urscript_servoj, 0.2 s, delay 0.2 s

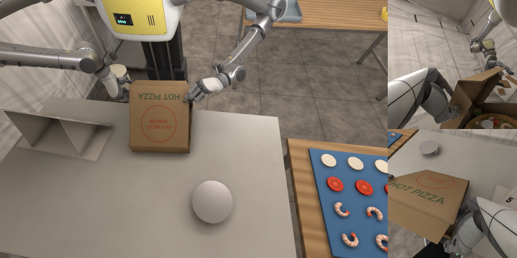R joints 82 43 -110 140 -134 48 -44, 234 -51 1011, -61 37 -70, 78 10 -62, 28, tips 14 20 134, 16 82 135, 7 48 80, -11 44 71. L joints -43 54 -27 131 -5 23 38, 273 204 1026, 39 -68 -62, -60 33 -73, 14, tips 15 -29 134, 16 -72 136, 7 -47 80, -11 -44 71. Torso joints 888. Base. Camera 787 313 1603, -54 -10 -84, -14 99 -3
servoj([1.4356, 0.7511, -1.9152, 2.4467, -2.3332, 0.8368, -0.7767]) # right
rq_move(185) # right
set_thumb([0.014, 0.020, 0.134]) # right
set_index([0.016, 0.082, 0.135]) # right
set_middle([0.007, 0.048, 0.080]) # right
set_ring([-0.011, 0.044, 0.071]) # right
servoj([-0.7542, 0.9442, -0.4634, 2.2901, -0.0950, 0.3953, 0.6642]) # left
rq_move(221) # left
set_thumb([0.015, -0.029, 0.134]) # left
set_index([0.016, -0.072, 0.136]) # left
set_middle([0.007, -0.047, 0.080]) # left
set_ring([-0.011, -0.044, 0.071]) # left
set_torso([0.888])
set_base([0.000, 0.000, 0.0000])

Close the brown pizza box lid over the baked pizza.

servoj([1.3450, 0.6984, -1.9735, 2.3609, -2.3796, 0.7849, -0.7947]) # right
rq_move(186) # right
set_index([0.017, 0.081, 0.136]) # right
set_middle([0.007, 0.048, 0.079]) # right
servoj([-0.7648, 0.8009, -0.4983, 2.0803, -0.1687, 0.6892, 0.4434]) # left
rq_move(228) # left
set_thumb([0.016, -0.031, 0.134]) # left
set_base([0.000, 0.000, 0.0004])
